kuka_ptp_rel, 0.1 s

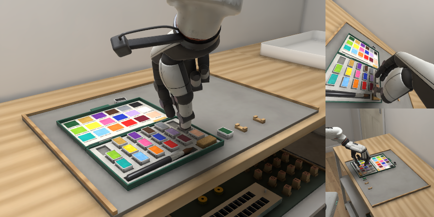R joints -67 -10 126 -69 71 62, 361 325 81, 12 -17 -98, 99 10 10, 30, tips 21 41 176, 34 92 178, 9 92 178, -14 57 94, -30 55 84. Torso joints 324. Base. Camera -175 458 339, 90 -17 -41, -19 -98 -1

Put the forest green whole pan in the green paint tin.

PTP_REL {A1 1.03, A2 1.57, A3 -1.69, A4 -0.01, A5 4.13, A6 2.49}
